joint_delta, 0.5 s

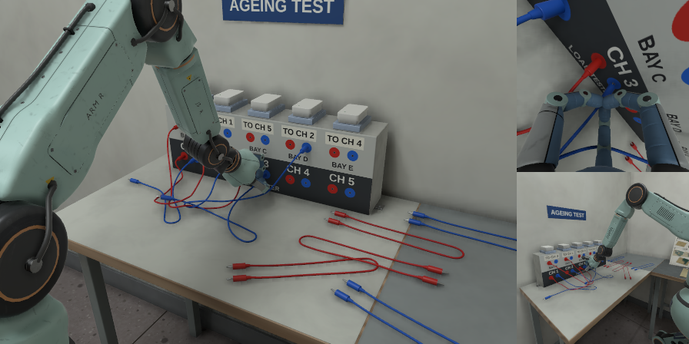R joints -16 38 106 26 -26 43, 624 147 50, 76 5 -64, 37 -85 38, 0, tips 0 -8 133, 6 4 131, -7 7 133. Torso joints 218. Base. Camera -153 -468 546, 71 56 -43, 61 -79 -3

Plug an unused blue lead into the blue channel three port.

R512576539338196624507t500516487i484490484m519486480 B500500500
